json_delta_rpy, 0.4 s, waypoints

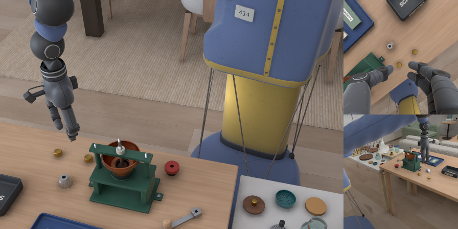R 715 -370 152, 1 0 -100, -57 -82 -1, 36, tips 0 -30 177, 15 28 178, -15 28 178. Camera 1332 227 925, -68 -31 -67, -41 91 0

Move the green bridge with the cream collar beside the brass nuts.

{"arm": {"position": {"x": 12.5, "y": 95.9, "z": 77.4}, "rotation": {"roll": 0.0, "pitch": 0.6, "yaw": -26.5}, "thumb": {"thumb_x": 0.0, "thumb_y": 0.4, "thumb_z": -0.1}, "index": {"index_x": 0.0, "index_y": 0.1, "index_z": -0.1}, "middle": {"middle_x": 0.0, "middle_y": -0.1, "middle_z": 0.1}}}
